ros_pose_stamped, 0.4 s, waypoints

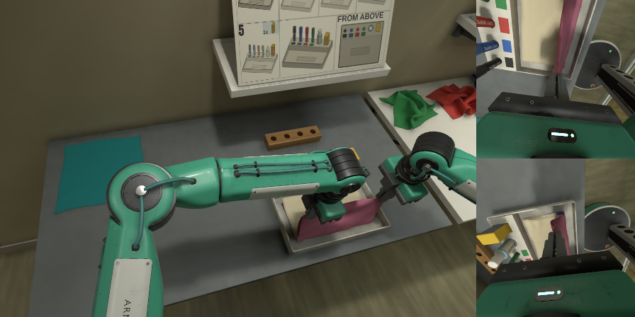R 437 -425 933, 2 1 -100, -100 1 -2, 3. L 440 -213 934, 1 2 -100, -100 1 -1, 3. Base. Camera 217 88 1601, 53 -20 -82, -27 -96 6
right_pose: {position: {x: 0.4372, y: -0.4249, z: 0.9334}, orientation: {x: -0.705, y: 0.709, z: -0.004, w: 0.008}}
right_gripper: {position: 0.0031}
left_pose: {position: {x: 0.4401, y: -0.2130, z: 0.9339}, orientation: {x: -0.703, y: 0.711, z: 0.003, w: 0.008}}
left_gripper: {position: 0.0030}
base: {forward: 0.0000, left: 0.0000, turn_left: 0.000}

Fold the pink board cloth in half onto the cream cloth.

right_pose: {position: {x: 0.4584, y: -0.4246, z: 0.9185}, orientation: {x: -0.705, y: 0.709, z: -0.019, w: 0.025}}
right_gripper: {position: 0.0033}
left_pose: {position: {x: 0.4604, y: -0.2130, z: 0.9183}, orientation: {x: -0.702, y: 0.711, z: -0.016, w: 0.024}}
left_gripper: {position: 0.0000}
base: {forward: 0.0001, left: 0.0000, turn_left: 0.001}
